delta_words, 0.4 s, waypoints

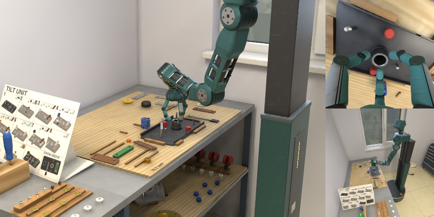R 63 783 2136, 0 100 1, -66 0 -75, 49, tips 0 -33 153, 28 16 152, -29 17 153. Base. Camera 1629, 0 33 95, 100 0 0

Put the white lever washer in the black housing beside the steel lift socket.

R up 32 tipnear 1 close 1i500500500m500500500 B500500500
